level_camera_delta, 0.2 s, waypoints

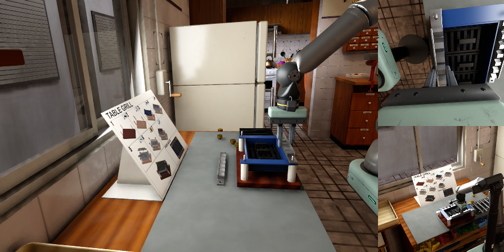R 304 304 765, 0 100 -1, -99 0 17, 22. Base. Camera 410, -1 29 96, 100 5 0

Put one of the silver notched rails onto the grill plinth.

R500502500500500500490 B500500500
